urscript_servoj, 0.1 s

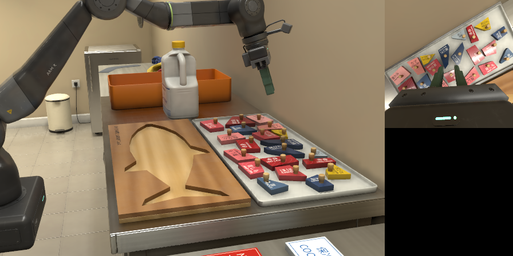R joints -10 54 35 -10 76 34, 804 23 177, 28 -12 -95, -40 -92 0, 27. Torso joints 450. Base. Camera 372 -1033 417, 19 94 -30, 98 -20 -2
servoj([-0.1678, 0.9423, 0.6112, -0.1735, 1.3321, 0.5985])
rq_move(193)
set_torso([0.450])
set_base([0.000, 0.000, 0.0000])

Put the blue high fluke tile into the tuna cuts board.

servoj([-0.1739, 1.0637, 0.5181, -0.2221, 1.3306, 0.8028])
